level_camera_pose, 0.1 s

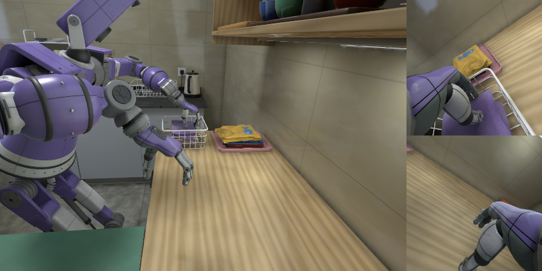R -81 325 512, 0 100 0, 100 0 0, 83, tips 15 -2 124, 21 95 125, 4 96 126, -12 96 122. L -45 420 1139, 3 100 1, -98 3 -21, 29, tips 15 -25 124, 21 -68 126, 4 -69 125, -13 -69 122. Base. Camera 528, 1 38 92, 100 -4 0
R480581378500600500600500500083t500500500i500500500m500500500r500500500 L489605535503600501402503479029t500500500i500500500m500500500r500500500 B500500500

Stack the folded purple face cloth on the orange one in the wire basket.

Rt500501500 L489606535504600501402504479029
